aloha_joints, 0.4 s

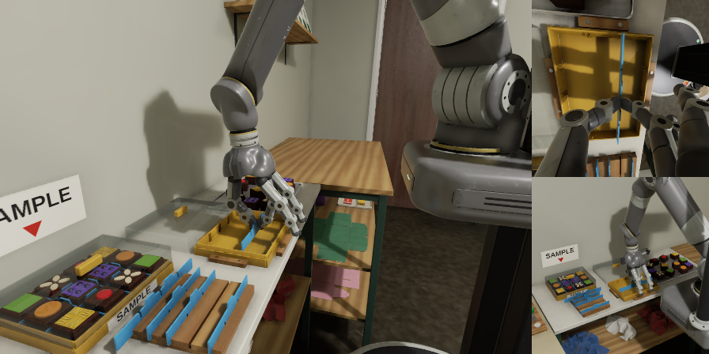R joints -40 33 -32 122 12 46 158, 462 74 52, -12 -6 -99, -99 -1 12, 0, tips 0 -12 175, 30 95 176, 0 8 178, -30 95 176. Torso joints 706. Camera 241 657 336, 31 -91 -28, -95 -32 0
[-0.696, 0.577, -0.565, 2.135, 0.212, 0.797, 2.763, 0.00, 0.000, -0.012, 0.175, 0.030, 0.095, 0.176, 0.000, 0.008, 0.178, -0.030, 0.095, 0.176, 0.706]

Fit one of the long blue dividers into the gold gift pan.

[-0.696, 0.595, -0.577, 2.139, 0.274, 0.786, 2.696, 0.00, 0.000, 0.001, 0.169, 0.030, 0.095, 0.176, 0.000, -0.013, 0.167, -0.030, 0.096, 0.176, 0.705]
